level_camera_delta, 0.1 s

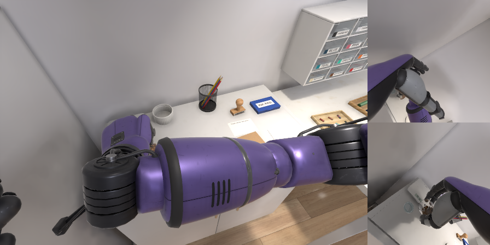R -182 519 344, 10 94 33, -41 -26 87, 59, tips 27 38 218, 41 122 219, 11 123 219, -18 75 98, -39 73 89. L -109 136 5, 50 -14 86, 86 0 -50, 168, tips 26 18 216, 37 -182 218, 7 -183 219, -22 -184 213, -49 -181 180. Camera 595, -5 73 68, 100 6 0

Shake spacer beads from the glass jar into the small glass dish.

R496509494504497493485t502525495i499486497m499489497r500501500l501500500 L501500500500500500500
